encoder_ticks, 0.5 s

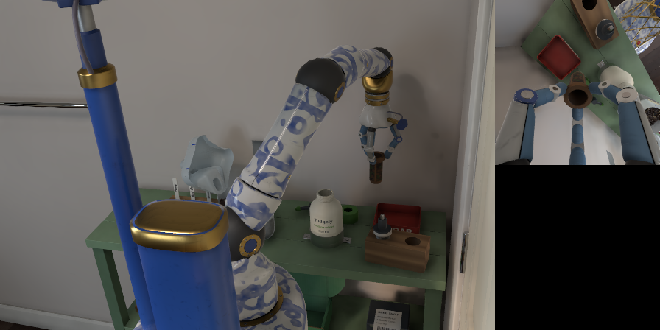R joints 43 37 30 73 -18 74 -120, 550 -226 236, -1 0 -100, -30 96 0, 39, tips 0 -27 146, 24 14 146, -24 14 146. Torso joints 536. Base. Camera -772 -336 900, 84 30 -45, 29 -95 -10
2532,2475,2385,2880,1840,2893,679,39,0,-27,146,24,14,146,-24,14,146,536,0,0,2048

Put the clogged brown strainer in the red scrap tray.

2522,2638,2346,2771,1796,2833,640,24,0,-18,143,13,8,142,-12,8,142,536,0,0,2048
